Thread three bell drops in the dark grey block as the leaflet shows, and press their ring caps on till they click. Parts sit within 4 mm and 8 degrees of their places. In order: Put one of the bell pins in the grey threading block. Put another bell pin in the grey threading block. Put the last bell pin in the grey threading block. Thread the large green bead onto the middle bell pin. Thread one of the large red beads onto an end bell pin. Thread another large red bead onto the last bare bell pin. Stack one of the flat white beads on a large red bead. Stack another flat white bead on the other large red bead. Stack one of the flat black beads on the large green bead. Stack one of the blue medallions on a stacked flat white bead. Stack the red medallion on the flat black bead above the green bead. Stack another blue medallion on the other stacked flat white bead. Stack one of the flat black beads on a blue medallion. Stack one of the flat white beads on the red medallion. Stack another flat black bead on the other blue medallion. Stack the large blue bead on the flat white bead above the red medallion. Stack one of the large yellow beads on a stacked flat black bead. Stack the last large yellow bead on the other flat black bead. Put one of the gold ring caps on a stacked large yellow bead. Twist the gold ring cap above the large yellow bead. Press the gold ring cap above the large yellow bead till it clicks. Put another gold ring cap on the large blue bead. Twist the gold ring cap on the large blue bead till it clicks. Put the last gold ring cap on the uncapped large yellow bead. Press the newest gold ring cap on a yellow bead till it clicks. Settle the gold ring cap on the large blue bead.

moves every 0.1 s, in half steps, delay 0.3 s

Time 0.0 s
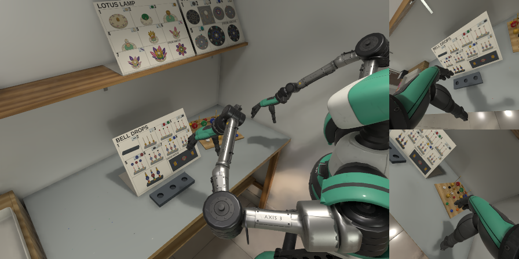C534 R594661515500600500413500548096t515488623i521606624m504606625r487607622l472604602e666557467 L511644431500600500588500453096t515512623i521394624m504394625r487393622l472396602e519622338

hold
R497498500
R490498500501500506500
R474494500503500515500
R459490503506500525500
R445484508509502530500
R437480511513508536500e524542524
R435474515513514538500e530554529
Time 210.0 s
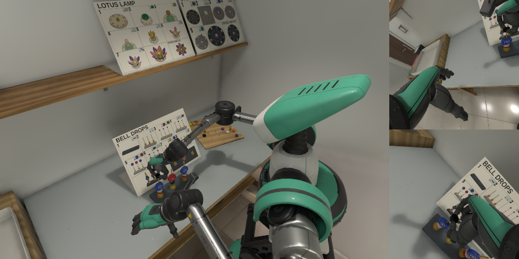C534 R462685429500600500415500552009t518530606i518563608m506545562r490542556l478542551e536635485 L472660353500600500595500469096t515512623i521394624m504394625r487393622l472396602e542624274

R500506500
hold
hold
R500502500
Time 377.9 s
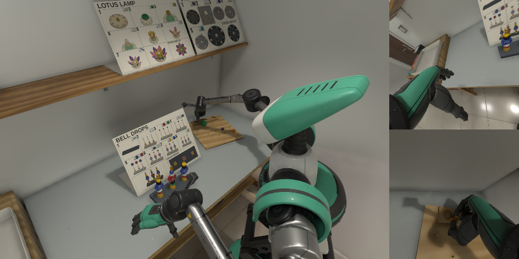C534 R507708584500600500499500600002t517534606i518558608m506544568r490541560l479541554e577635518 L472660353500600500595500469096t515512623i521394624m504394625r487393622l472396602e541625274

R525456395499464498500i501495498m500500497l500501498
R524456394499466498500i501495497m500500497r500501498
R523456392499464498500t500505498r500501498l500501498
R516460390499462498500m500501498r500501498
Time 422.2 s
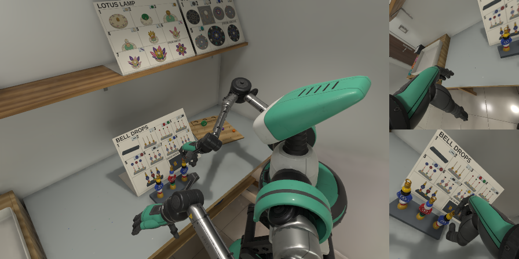C534 R493682451491599509432487572013t518527607i517567608m507543574r490540566l479540559e554613502 L473660353500600500595500469096t515512623i521394624m504394625r487393622l472396602e541625274

R500480500i500499499
Ri500498497
R502494499i501498497
hold
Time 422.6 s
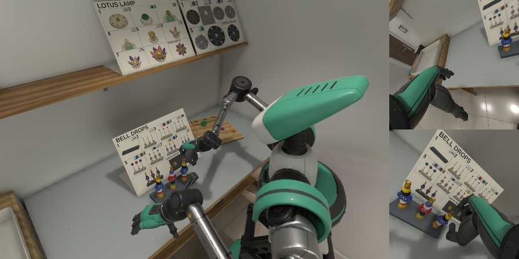C534 R493680451493599508431489572015t518527607i517570612m507543574r490540566l479540559e555612501 L472660353500600500595500469096t515512623i521394624m504394625r487393622l472396602e541625274

R500500500i500499499
hold
R493496498499494498500
R483494493499486498500
R471488488499478496500
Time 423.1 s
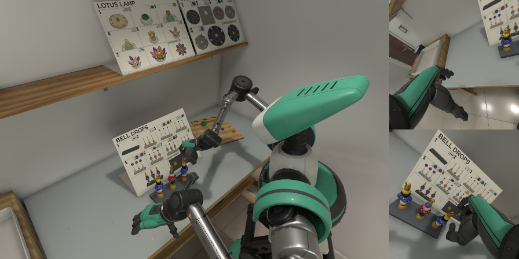C534 R493678451493599508431490572013t518527607i517567608m507543574r490540566l479540559e555611502 L472660353500600500595500469096t515512623i521394624m504394625r487393622l472396602e541625274

R464486483498470494500
R459482480496466495500
R457482482496464495500
R456486483496464495500
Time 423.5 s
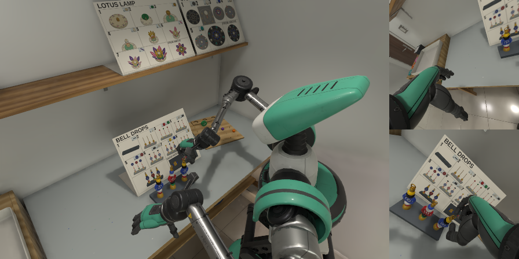C534 R490677450494600506425491566013t518527607i517567608m507543574r490540566l479540559e555611502 L472660353500600500595500469096t515512623i521394624m504394625r487393622l472396602e541625274

R459490483496466495500e496498495
R466500485496472495500e495502497
R474508488497478497500
R483520493499486498500
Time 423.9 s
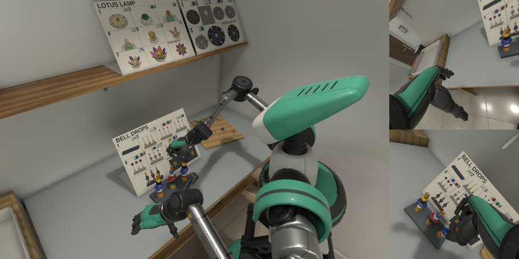C534 R481674446498600503411497545013t518527607i517567608m507543574r490540566l479540559e555612502 L472660353500600500595500469096t515512623i521394624m504394625r487393622l472396602e541625274

R492524497498492501500
R497516500
hold
hold
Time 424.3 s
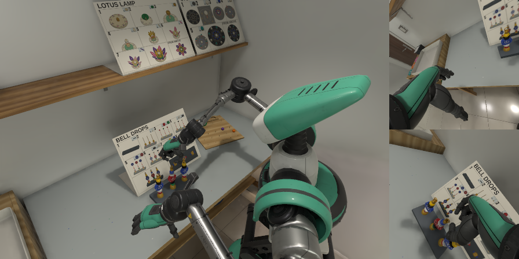C534 R476676443501600501404500529013t518527607i517567608m507543574r490540566l479540559e554613501 L472660353500600500595500469096t515512623i521394624m504394625r487393622l472396602e541625274

hold
hold
R500502500
R500506500
R500510500
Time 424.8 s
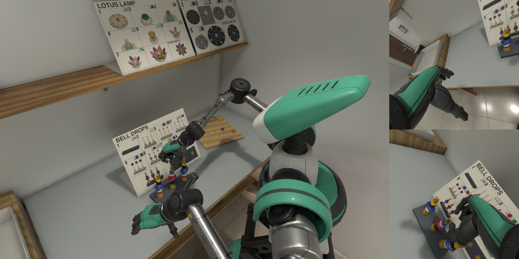C534 R475678443500600500404500528013t518527607i517567608m507543574r490540566l479540559e553614501 L472660353500600500595500469096t515512623i521394624m504394625r487393622l472396602e541625274

R500512500
R500512500
R500510500
R502510499
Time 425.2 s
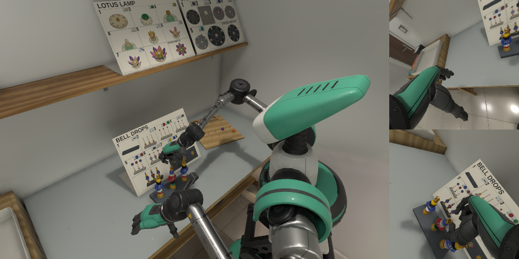C534 R475679443500600500404500528013t518527607i517567608m507543574r490540566l479540559e553615501 L472660353500600500595500469096t515512623i521394624m504394625r487393622l472396602e541625274

R502512499
R500512500
R500512500
R500512500
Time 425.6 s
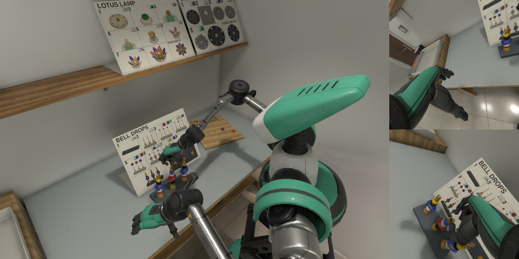C534 R475681443500600500404500528013t518527607i517567608m507543574r490540566l479540559e553616501 L472660353500600500595500469096t515512623i521394624m504394625r487393622l472396602e541625274

R500512500
R500510500
R502510499
R502512499
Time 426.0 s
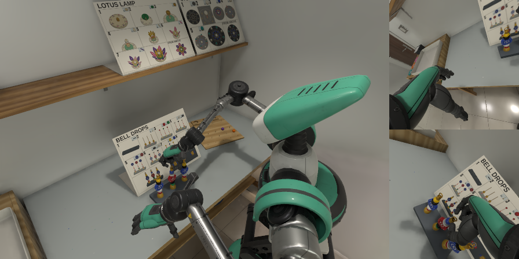C534 R475684443500600500404500528013t518527607i517567608m507543574r490540566l479540559e552617501 L472660353500600500595500469096t515512623i521394624m504394625r487393622l472396602e541625274

R500510500
hold
hold
Ri500499500
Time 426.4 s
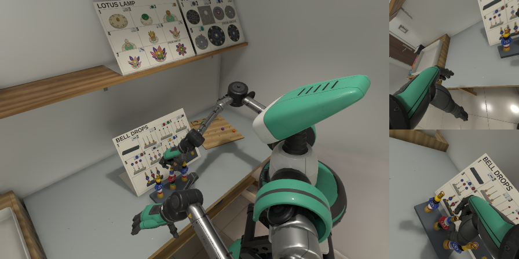C534 R475687443500600500404500528013t518527607i517567608m507543574r490540566l479540559e552618501 L472660353500600500595500469096t515512623i521394624m504394625r487393622l472396602e541625274

Rt500505500i501495500
Ri501495500
Ri501495500
Rt500502500i501495500
Rt500502500i501495500
Rt500502500i500495500
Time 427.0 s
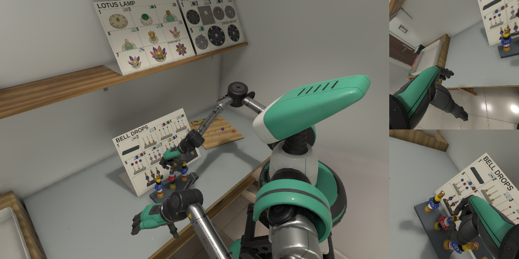C534 R475687443500600500404500528008t518530607i518563608m507543574r490540566l479540559e552619501 L472660353500600500595500469096t515512623i521394624m504394625r487393622l472396602e541625274

Rt500499499i500499499
Rt500501498i500498498r500500499
Rt501504497i501496497m500500497r500500497l500500497
hold
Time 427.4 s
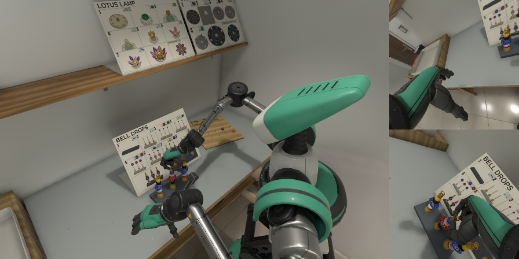C534 R475687443500600500404500528003t518532607i519558609m507543574r490540566l479540559e552619501 L472660353500600500595500469096t515512623i521394624m504394625r487393622l472396602e541625274

Rt500505498i501495498m500500497r500500497
Ri501494498m500500497r500500497l501501498
Rm500500497l501501498
Rm500500497r500500497l501501498
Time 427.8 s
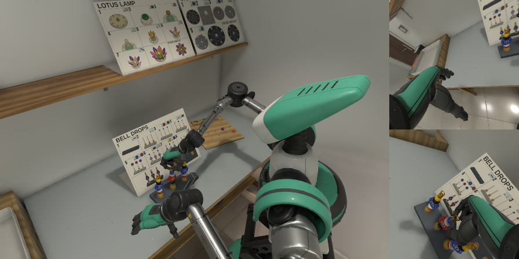C534 R475687443500600500404500528002t518533606i519558607m507543571r490540563l479540557e552619501 L472660353500600500595500469096t515512623i521394624m504394625r487393622l472396602e541625274

Rt500504498m500500497r500500497l500500498
R502498499499504498500e496490493
R502498499499508498500m500500497r500501498l500500498e495488491
R500498500500510500500e493494492
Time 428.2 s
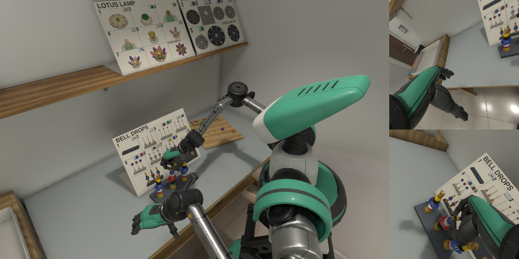C534 R475687443500600500404500528002t518534606i519558608m507543568r490540560l479541554e552619501 L472660353500600500595500469096t515512623i521394624m504394625r487393622l472396602e541625274

R501502502502510499500
R501500502500508500500m500501498r499501499l500501499
R500498500500504500500
hold
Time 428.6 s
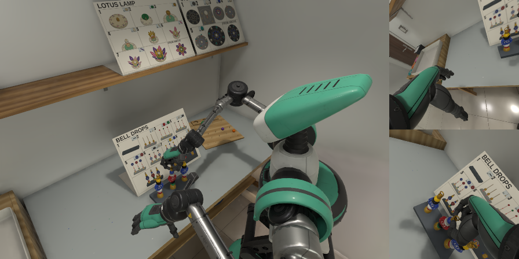C534 R475687442500600500405500533002t518534606i519558608m507543565r491541558l479541552e551617500 L472660353500600500595500469096t515512623i521394624m504394625r487393622l472396602e541625274

Rm500501500r500501499
hold
hold
Rt500503499i500496498
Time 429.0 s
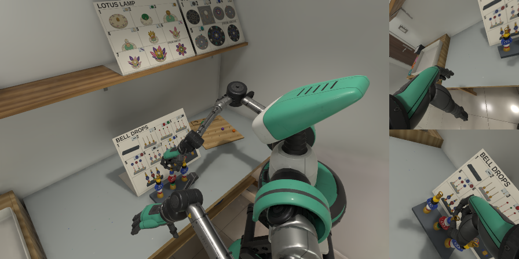C534 R475687443500600500407500536002t518534606i519558608m507544563r490542557l478542551e550617500 L472660353500600500595500469096t515512623i521394624m504394625r487393622l472396602e541625274

Rt500501499i500499499
Rt500499500i500501500
Rt500498500i500501500
Rt500497500i500502500
Rt500497500i500502500
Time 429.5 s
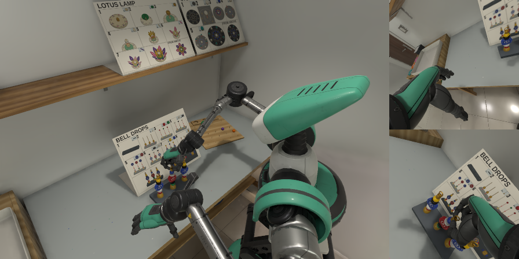C534 R475687443500600500407500536003t518534606i519558608m507545563r490542556l478542551e550617500 L472660353500600500595500469096t515512623i521394624m504394625r487393622l472396602e541625274

Rt500494500i500508500m500499502r500499502l500499501
Rt499496500i499507499m500499505r500499504l500499503
Rm500500506l500499503
Rm500500506r500499506l501498506
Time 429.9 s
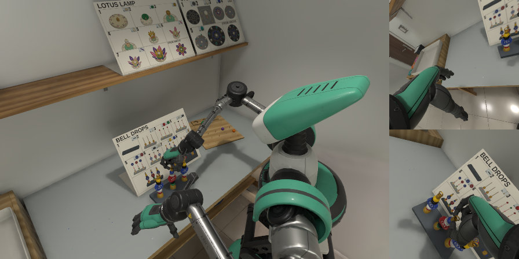C534 R475687443500600500407500536007t518531606i519560609m507545563r490542556l478542551e550617500 L472660353500600500595500469096t515512623i521394624m504394625r487393622l472396602e541625274

R500496500m499500506r500499505l500499503
R500482500r500499505l500500503
R503464500m500499503r500500502l500500502
R508452501r500500502
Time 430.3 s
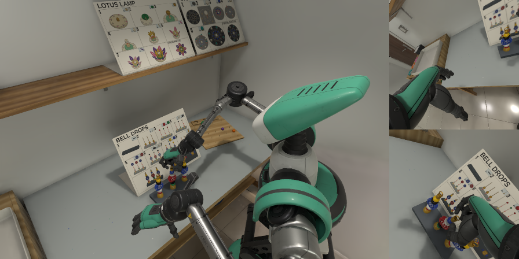C534 R475687443500600500407500536014t517527606i518567608m507544569r490541561l478540555e550617500 L472660353500600500595500469096t515512623i521394624m504394625r487393622l472396602e541625274

R518446503500504500500m500500501
R541442504500510500500l501500501
R564442503500516500500e533466513
R579448505500518500500e539464514
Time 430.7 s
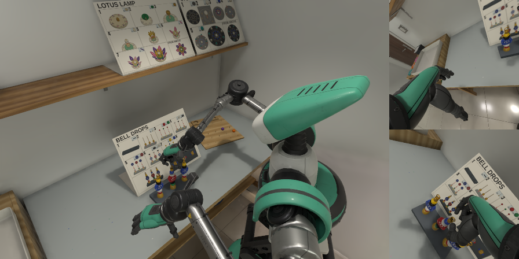C534 R476681443500600500407500536013t517527606i518567608m506543574r490540565l478539559e552615500 L472660353500600500595500469096t515512623i521394624m504394625r487393622l472396602e541625274

R583452504500520500500
R576460505500518497500
R565468504500516497500
R545478503500510497500
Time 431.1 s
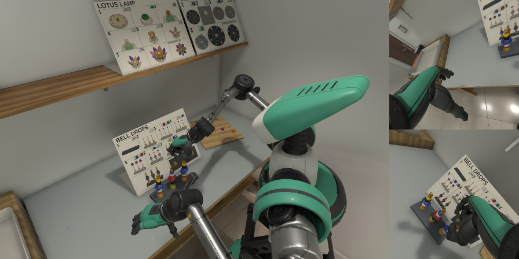C534 R487669444499600500411500545014t517527606i518567608m506544574r490540566l479539559e558609503 L472660353500600500595500469096t515512623i521394624m504394625r487393622l472396602e541625274

R528486502500506497500
R514492501
R504496502500502500500
R500500500
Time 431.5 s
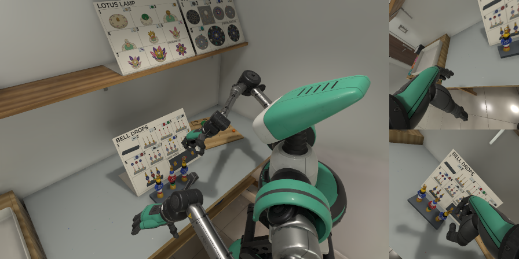C534 R501662444500600500416500554014t517527606i518567608m506544574r490540566l479539559e564606506 L472660353500600500595500469096t515512623i521394624m504394625r487393622l472396602e541625274

hold
hold
hold
hold
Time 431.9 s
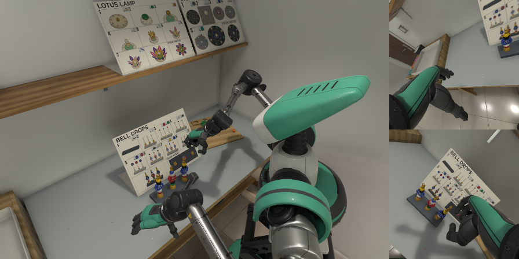C534 R503661445500600500417500556014t517527606i518567608m506544574r490540566l479539559e565605506 L472660353500600500595500469096t515512623i521394624m504394625r487393622l472396602e541625274

hold
hold
hold
hold
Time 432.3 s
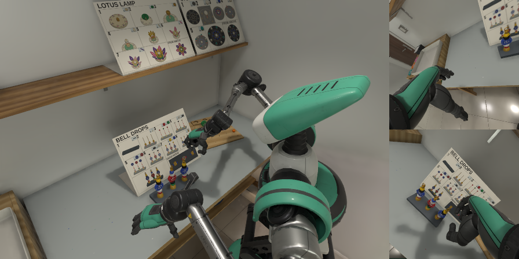C534 R503661445500600500417500556014t517527606i518567608m506544574r490540566l479539559e565605506 L472660353500600500595500469096t515512623i521394624m504394625r487393622l472396602e541625274

hold
hold
hold
hold
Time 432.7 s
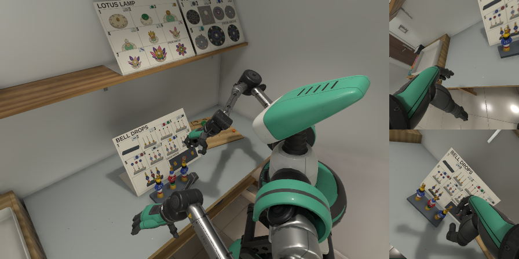C534 R503661445500600500417500556014t517527606i518567608m506544574r490540566l479539559e565605506 L472660353500600500595500469096t515512623i521394624m504394625r487393622l472396602e541625274

done
